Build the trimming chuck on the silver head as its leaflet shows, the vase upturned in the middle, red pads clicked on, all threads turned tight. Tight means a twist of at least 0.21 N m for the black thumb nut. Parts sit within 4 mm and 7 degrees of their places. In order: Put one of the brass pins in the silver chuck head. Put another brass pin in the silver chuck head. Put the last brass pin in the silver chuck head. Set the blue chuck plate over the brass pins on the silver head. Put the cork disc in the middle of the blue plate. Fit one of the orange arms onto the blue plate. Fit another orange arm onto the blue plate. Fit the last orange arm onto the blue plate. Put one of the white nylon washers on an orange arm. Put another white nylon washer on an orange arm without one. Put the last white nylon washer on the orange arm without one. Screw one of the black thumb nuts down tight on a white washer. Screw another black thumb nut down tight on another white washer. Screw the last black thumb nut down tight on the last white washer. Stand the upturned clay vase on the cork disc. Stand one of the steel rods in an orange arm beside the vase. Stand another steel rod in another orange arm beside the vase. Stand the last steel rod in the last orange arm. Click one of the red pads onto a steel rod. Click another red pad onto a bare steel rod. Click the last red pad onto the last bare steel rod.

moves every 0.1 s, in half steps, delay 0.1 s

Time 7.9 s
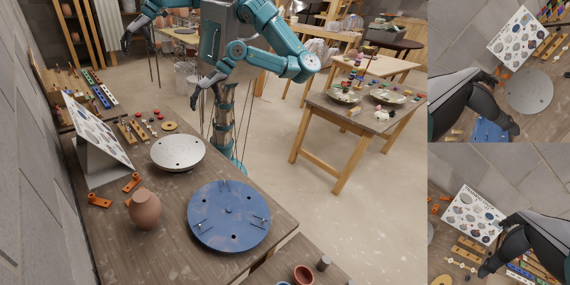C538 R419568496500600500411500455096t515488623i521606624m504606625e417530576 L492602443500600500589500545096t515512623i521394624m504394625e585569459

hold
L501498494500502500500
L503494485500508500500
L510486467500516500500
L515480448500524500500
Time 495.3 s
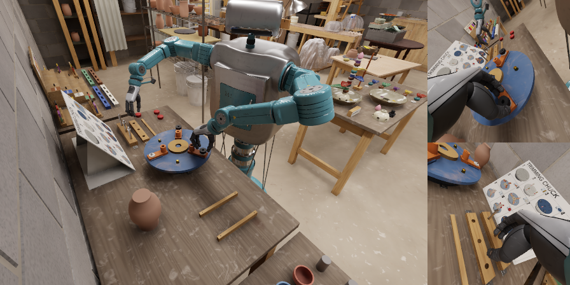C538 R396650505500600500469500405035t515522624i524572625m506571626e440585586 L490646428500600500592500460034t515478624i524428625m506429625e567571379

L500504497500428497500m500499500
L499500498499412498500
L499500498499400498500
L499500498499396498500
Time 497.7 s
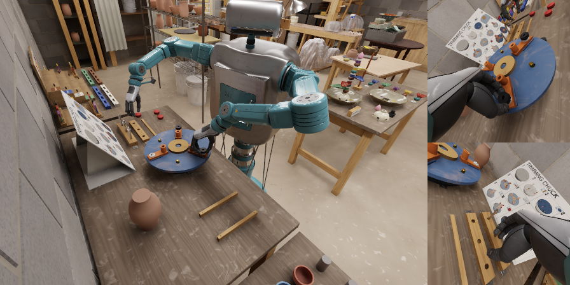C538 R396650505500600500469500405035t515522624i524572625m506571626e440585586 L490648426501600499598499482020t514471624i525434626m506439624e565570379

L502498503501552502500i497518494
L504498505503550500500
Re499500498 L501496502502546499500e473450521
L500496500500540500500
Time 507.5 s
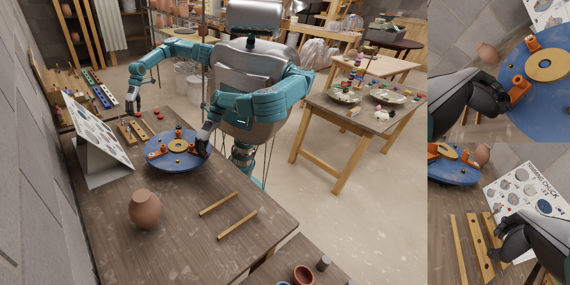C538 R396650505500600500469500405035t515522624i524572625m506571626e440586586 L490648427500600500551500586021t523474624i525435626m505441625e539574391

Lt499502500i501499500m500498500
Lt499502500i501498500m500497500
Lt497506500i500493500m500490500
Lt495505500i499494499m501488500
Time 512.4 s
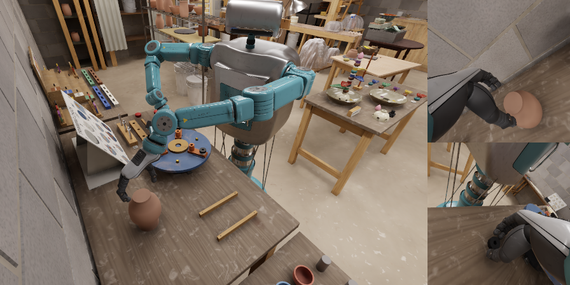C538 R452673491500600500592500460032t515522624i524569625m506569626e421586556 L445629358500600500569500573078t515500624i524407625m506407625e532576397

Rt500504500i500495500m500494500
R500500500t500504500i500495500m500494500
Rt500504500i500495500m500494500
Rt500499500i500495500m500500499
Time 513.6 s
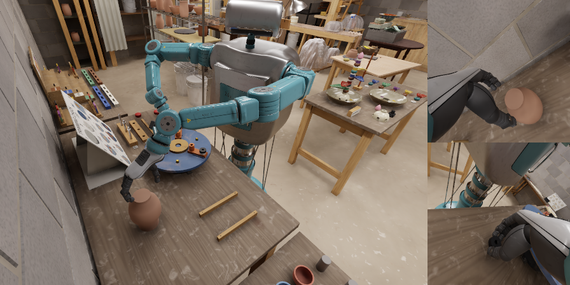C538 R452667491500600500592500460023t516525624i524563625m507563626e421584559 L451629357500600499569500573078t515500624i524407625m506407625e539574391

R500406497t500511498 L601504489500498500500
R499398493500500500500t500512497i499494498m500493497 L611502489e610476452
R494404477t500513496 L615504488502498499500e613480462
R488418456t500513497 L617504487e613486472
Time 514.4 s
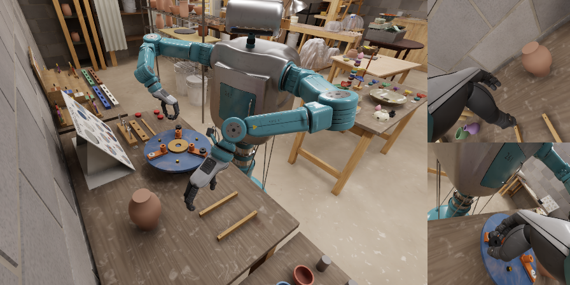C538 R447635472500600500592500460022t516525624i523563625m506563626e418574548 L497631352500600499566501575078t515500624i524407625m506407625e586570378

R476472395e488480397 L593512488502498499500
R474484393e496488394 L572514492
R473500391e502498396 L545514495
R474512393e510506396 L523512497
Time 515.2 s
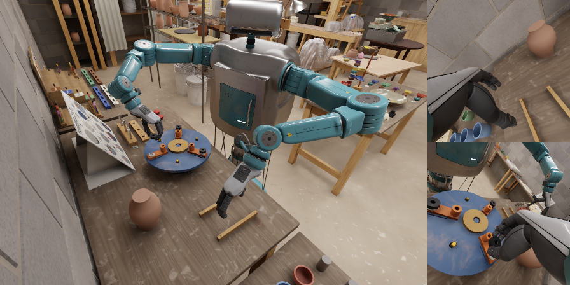C538 R437636428501600501592500460022t516525624i523563625m506563626e422575503 L514635350500600500566500575078t515500624i524407625m506407625e602572380

R489522463497500502500
R495516484
R498508494
R498506497
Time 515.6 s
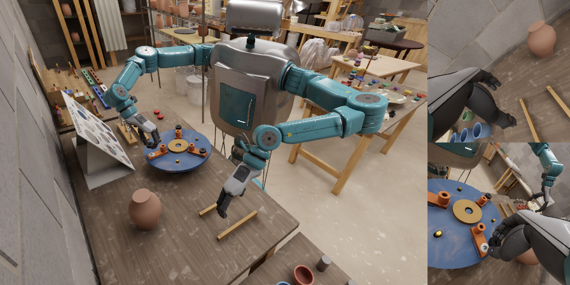C538 R436639423500600499592500460022t516525624i523563625m506563626e424578498 L514635350500600500566500575078t515500624i524407625m506407625e602572380

hold
R499502498
R500500500
hold
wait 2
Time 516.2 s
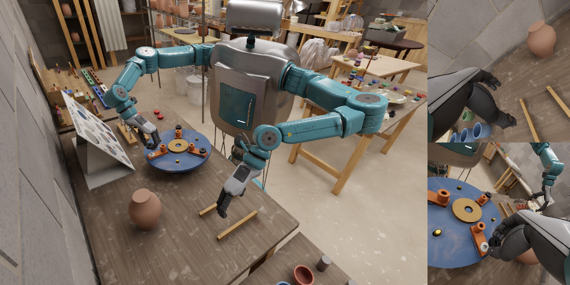C538 R436639423500600499592500460022t516525624i523563625m506563626e424578497 L514635350500600500566500575078t515500624i524407625m506407625e602572380

R500502500
R500504500
R500506500
R503508500
R503510500
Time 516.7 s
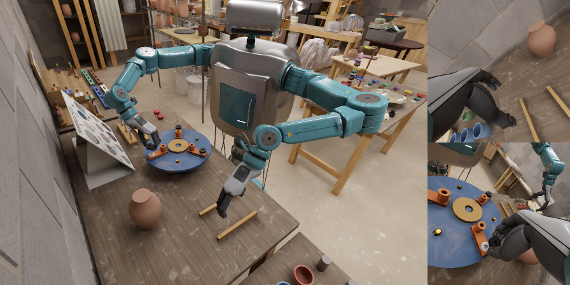C538 R436641423500600499592500460022t516525624i523563625m506563626e424579497 L514635350500600500566500575078t515500624i524407625m506407625e602572380

R501512502
R500512500
R500512500
R501510502t499513497i500495499
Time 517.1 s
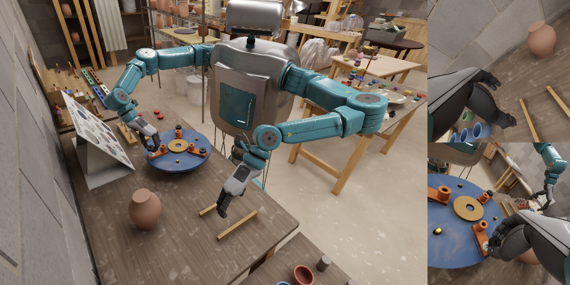C538 R436643423500600499592500460022t516525624i523563625m506563626e424581497 L514635350500600500566500575078t515500624i524407625m506407625e602572380

R501510502
R500510500
R499512498
R500512500
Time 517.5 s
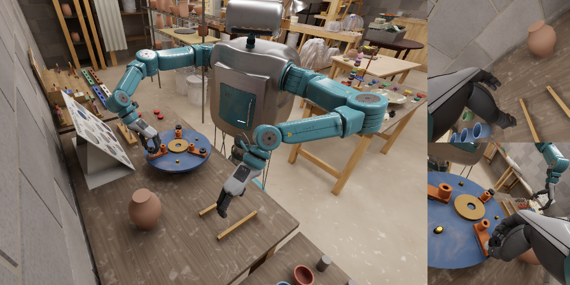C538 R436645423500600499592500460022t515526624i524563625m506563626e424582497 L514635350500600500566500575078t515500624i524407625m506407625e602572380

R500512500
R500510500
R502508499
hold
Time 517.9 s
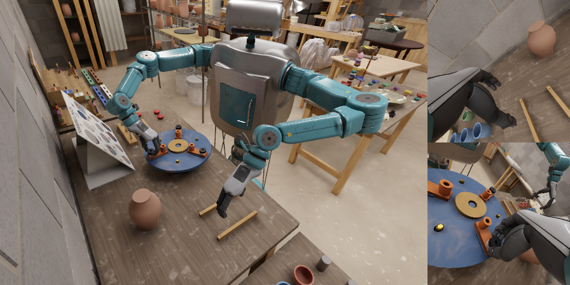C538 R436647423500600499592500460022t515525624i524562625m506563626e424583497 L514634350500600500566500575078t515500624i524407625m506407625e602572380

R500500500
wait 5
R502500499500502500500
R502502499502514499500
R502502499502528499500t501514497m500493497
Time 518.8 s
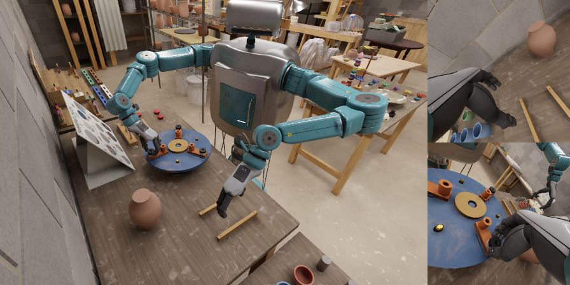C538 R436647423500600500590500456022t514525624i524562625m506563626e424583498 L514635350500600500566500575078t515500624i524407625m506407625e602572380

R500502500502554499500
R500502500501574502500e478466556
R501502502500582500500
R501502502500580500500e493434531
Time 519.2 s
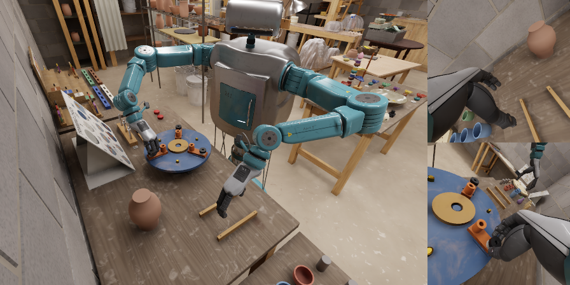C538 R436647423499600501560501420022t514526624i524562625m506563625e420577507 L514634350500600500566500575078t515500624i524407625m506407625e602572380

R501502502500570500500
R501502502500550500500t503513497
R501502502500534500500
R501502502500530500500
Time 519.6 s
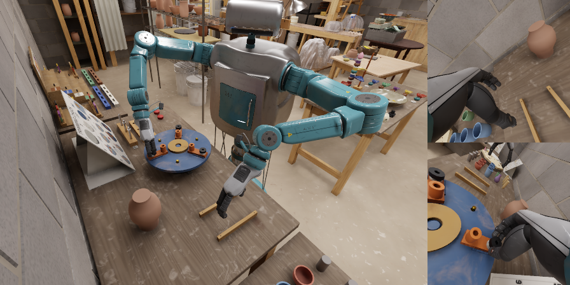C538 R436647423500600500525500403022t514526624i524562625m506564626e422563507 L514635350500600500566500575078t515500624i524407625m506407625e602572380

R503502500500528500500
R501502502503528500500e532446467
R500502503503528500500t504513497e523466477
R501504504503532500500e503494498
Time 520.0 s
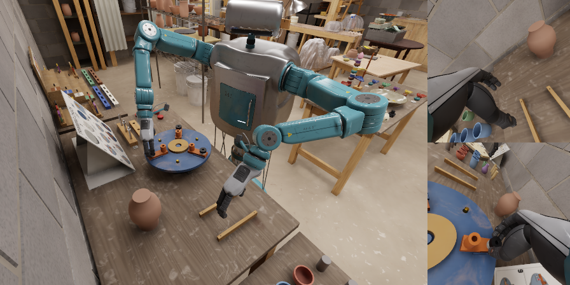C538 R436647423500600500504500400022t514526624i524562625m506564626e427553502 L514635350500600500566500575078t515500624i524407625m506407625e602572380

R502504503503550500500e475542523
R501502502501570502500e461580531 Le500502500
R497502500500584503500e471586515
R498502501500594503500
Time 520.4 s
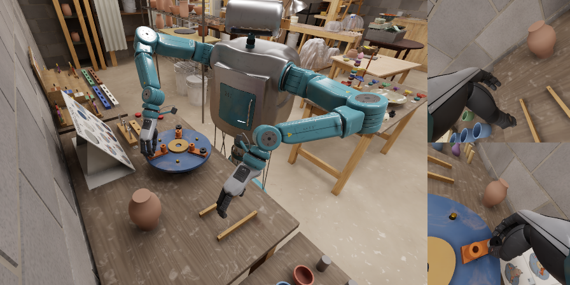C538 R436647422501600501460501408021t516528624i524563625m506566626e422565506 L514635350500600500566500575078t515500624i524407625m506407625e602572380

R498500501501602502500i498495498m500489496e520524444
R498502501501604502500
R500502503501604502500e541512422
R500500503501604502500
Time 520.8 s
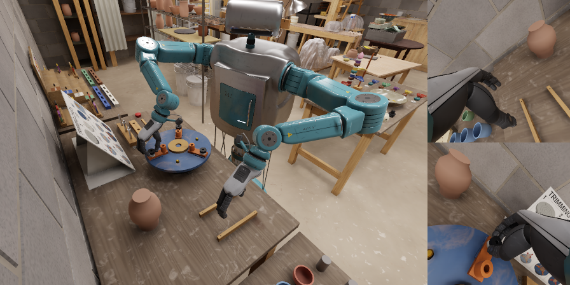C538 R436647422501600500409501459021t517528624i524563625m507565626e427569493 L514635350500600500566500575078t515500624i524407625m506407625e602572380

R502500503501604502500
R502500503503604500500e549528433
R502502503503604500500t499511497e555524434
R504500502503604500500
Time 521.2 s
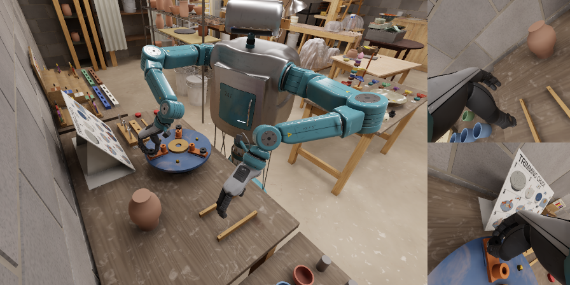C538 R436647422500600499405501532021t518527624i524563625m507565626e437574479 L514635350500600500566500575078t515500624i524407625m506407625e602572380

R504500502503604500500
R504500502503604500500e555538454
R506500501503594500500
R506500501502574499500e543540471
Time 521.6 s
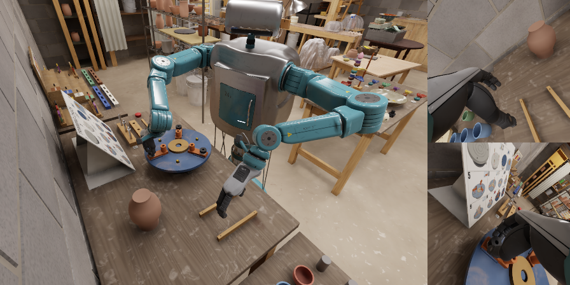C538 R435647422500600500451500587022t517527624i524563625m507564626e448582469 L514635350500600500566500575078t515500624i524407625m506407625e602572380

R507500502502550499500t498511497i499495499m500491497
hold
R506500501502506499500
hold
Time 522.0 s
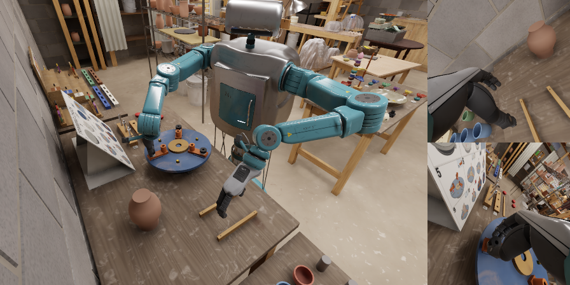C538 R436647423499600500472500596022t517527624i524563625m507564626e452586467 L514635350500600500566500575078t515500624i524407625m506407625e602572380

hold
hold
R500500500500500500500
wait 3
R506500501502498499500t499507498i500497499m499495498
R506498501500492497500t500501500i500499500m500499500
R506494501500480497500t500499500i500501500m500501500
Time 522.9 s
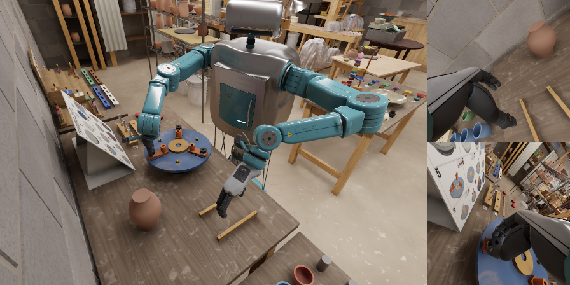C538 R436647423499600500471499596022t517526624i524563625m507564626e452586467 L514635350500600500566500575078t515500624i524407625m506407625e602572380

R506490501500464500500t499499500i499502500m500502500
R504492502500440500500t499498500i499502500m500502500
R501496502500418500500t499498500i500501500m500503500
R500498500500402500500t499496500i500505500m500506500e449462542
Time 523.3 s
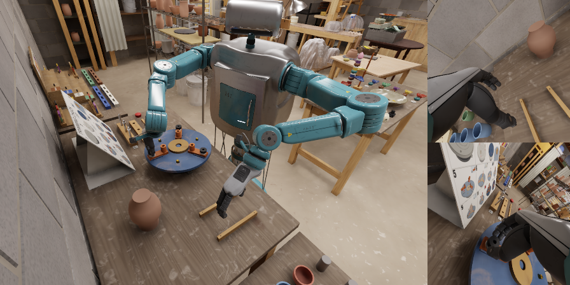C538 R436646423500600500441500581027t517524624i524567626m507567626e444581473 L514635350500600500566500575078t515500624i524407625m506407625e602572380

R500500500502394499500t499498500i500506499
R500500500502392499500m500503499
R500500500500392497500i500502500e449464561
R500500500499392498500
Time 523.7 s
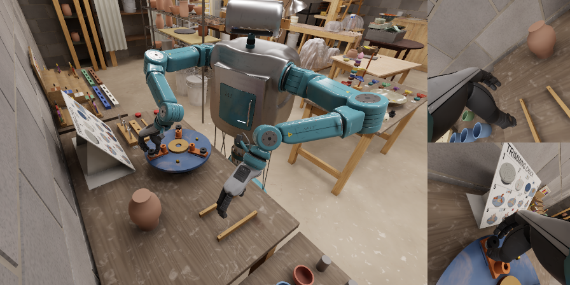C538 R436646423500600501401500516035t516522624i524572625m507572625e433574484 L514635350500600500566500575078t515500624i524407625m506407625e602572380

R501500502499390498500
R501500502499390498500i500499500e451480584
R500500500500392497500
R500500500502392499500e467488577
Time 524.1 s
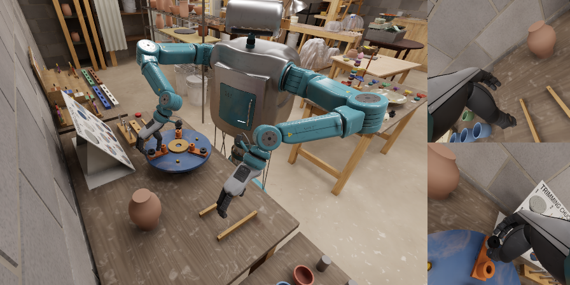C538 R436646423500600500420500440035t516522624i524572625m507572625e424570500 L514635350500600500566500575078t515500624i524407625m506407625e602572380

R498500501499394498500
R498500501499412498500e486486547
R497500500499432498500e498478520
R499500498499440498500
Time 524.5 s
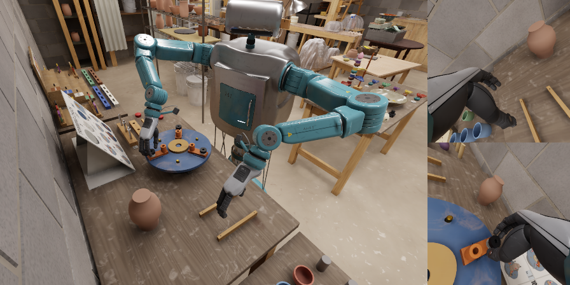C538 R437646423500600501477501403035t516522624i524572625m507572625e421566509 L514634350500600500566500575078t515500624i524407625m506407625e602572380

R498498497499444498500
R498498497500446500500e493522508
R500498497500446500500e487556516
R500502500500446500500e487576516
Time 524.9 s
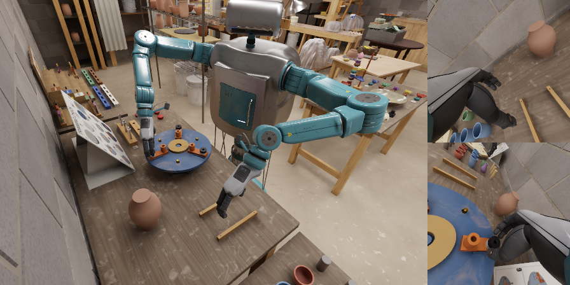C538 R436646423500600501517501402035t516522624i524572625m507572625e419570511 L514635350500600500566500575078t515500624i524407625m506407625e602572380

R498500501500442500500e494578502
R498502501500426500500e505582483
R500500500499412498500
R500502500499416498500
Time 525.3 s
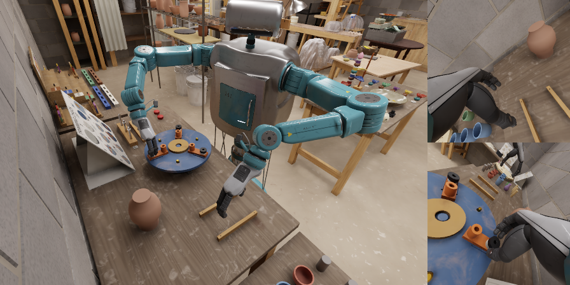C538 R436646423500600501561501421035t516522624i524572625m507572625e420586508 L514634350500600500566500575078t515500624i524407625m506407625e602572380

R502500499500430500500
R502500499500456500500
R500500500500482500500
hold
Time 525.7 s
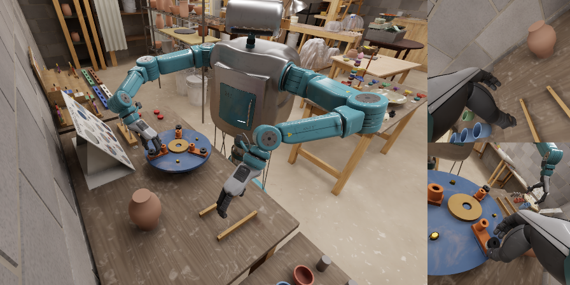C538 R437646423501600500588499453035t516522624i524572625m507572625e424589500 L514635350500600500566500575078t515500624i524407625m506407625e602572380

hold
R500506500500502503500t499501500i500499500m500499500
R500510500498506504500t499505500i500495500m500495500
R500508500500516503500
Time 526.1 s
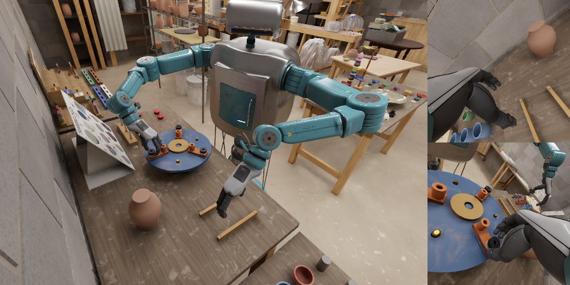C538 R436647423500600500588500452034t515522624i524571625m507571625e423589501 L514635350500600500566500575078t515500624i524407625m506407625e602572380

R500502500500530500500t500505500i500495500m500495500
R499500498500558500500t500501500i500495500m500495500
R500500500498580501500t500499500i500495500m500495500e476468557
R501500502498580501500t501503500i500499500m500499500
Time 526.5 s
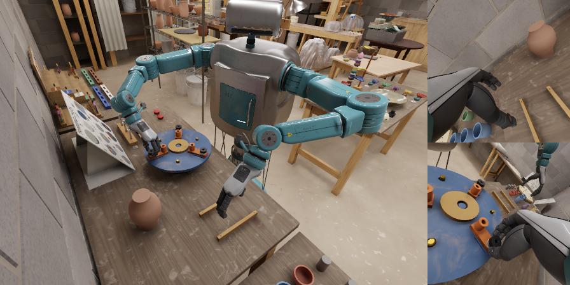C538 R436648422499600501569501427025t514525625i524565626m507566625e420586509 L514635350500600500566500575078t515500624i524407625m506407625e602572380

R498500501498572501500t502509498i499498499m499498499e489450531
R498500501499568498500t502515496i499497498m499496497
R500500500499568498500i499495498m499494497e497472510
R500500500499570498500t501513497i499493499m500493498
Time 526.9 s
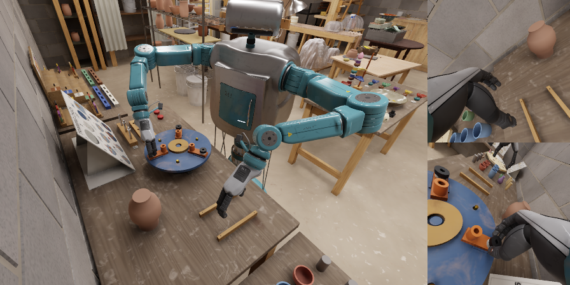C538 R436648423499600501523501403023t515528624i524565625m506567625e418578514 L514635350500600500566500575078t515500624i524407625m506407625e602572380

R500498500499570498500i499493499m500492498
R500498500500578500500
R499500498498592501500
R499500498498604501500
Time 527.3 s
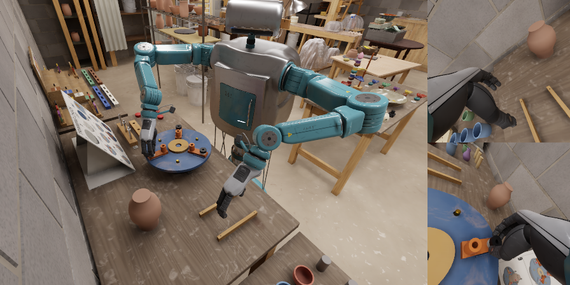C538 R436648423499600501470501405022t515528624i524565626m506567626e419579511 L514635350500600500566500575078t515500624i524407625m506407625e602572380

R500498500498610501500
R500500500498612501500e534516417
R500500500498612501500
R500498500500612500500
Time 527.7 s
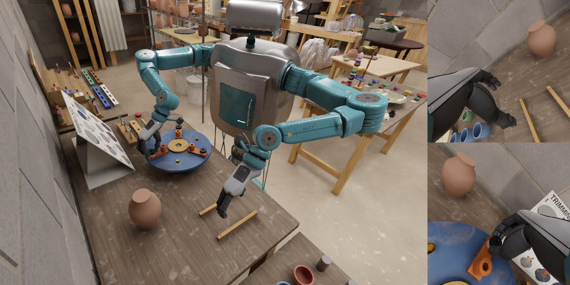C538 R436648422499600499411499455022t515528624i524565626m506566626e425584495 L514635350500600500566500575078t515500624i524407625m506407625e602572380

R501500502502612499500e555516418
R501500502500612500500e559494420
R502500503501612502500e563486425
R502498503501610502500e563488435
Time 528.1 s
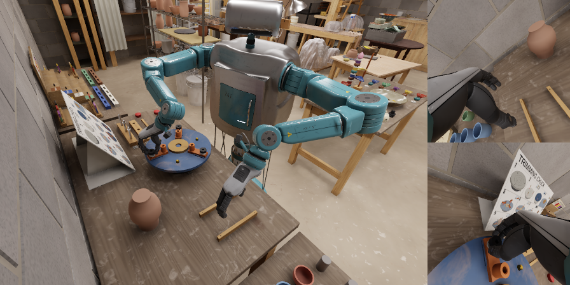C538 R436648422499600499406500534022t515528624i524565626m506566626e437584479 L514635350500600500566500575078t515500624i524407625m506407625e602572380

R501500502500610500500e564496442
R503498500500602500500e563502453
R503498500499582498500
R503498500499556498500
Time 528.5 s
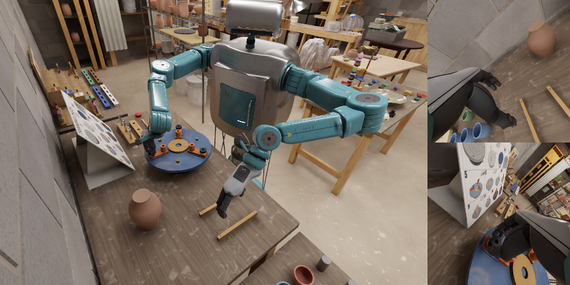C538 R436648423499600500455499589022t515528624i524565626m506566626e450585469 L514635350500600500566500575078t515500624i524407625m506407625e602572380

R504498502500528500500
hold
hold
R501500502500500500500
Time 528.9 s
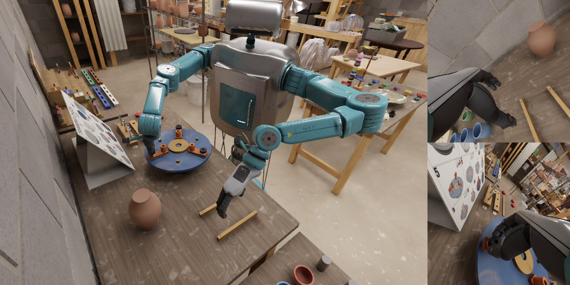C538 R436648423499600500473499596023t516527624i524564626m506566626e452586467 L514635350500600500566500575078t515500624i524407625m506407625e602572380

hold
hold
Rt499513497
Rt499512497i499495498m500494497
R503498500499496498500t500505499i499498499m500497499
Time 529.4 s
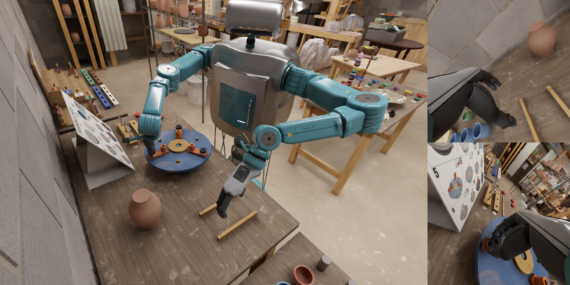C538 R436648423498600500473499596023t515527625i524564625m506565625e452586467 L514635350500600500566500575078t515500624i524407625m506407625e602572380

R503498500499492498500t501500500i500501500m500501500
R503494500500482497500t500499500i500501500m500501500
R501490502502470499500t500499500i500502500m500502500
R500492500500448500500t499498500i500502500m500502500
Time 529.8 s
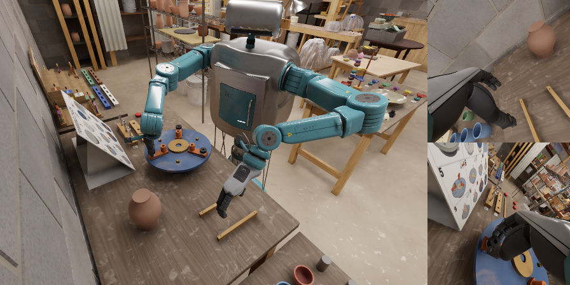C538 R436646423499600500462499592027t516525625i524567626m507567625e449585469 L514635350500600500566500575078t515500624i524407625m506407625e602572380

R499496498500424500500t499497500i500503500m500504500
R500500500502406499500t499496500i500505500m500504500e451468538
R500500500502396499500t499498500i500504500
R498500501502392499500e445460556
